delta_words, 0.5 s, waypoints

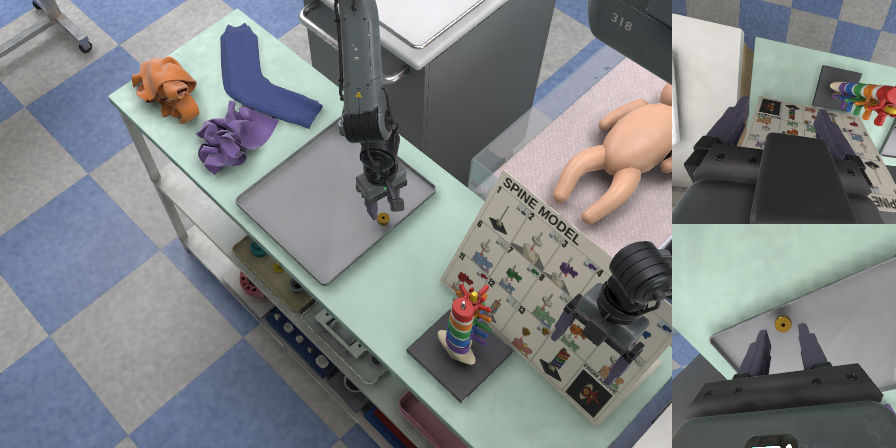R 3 1430 904, 0 100 -1, -86 0 -50, 41. L 319 1212 474, -22 96 -20, -68 0 73, 94. Base. Camera 1504, -6 85 52, 100 7 0

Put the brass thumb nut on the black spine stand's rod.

R right 1 down 36 away 1 tipaway 1 L right 0 B500500500
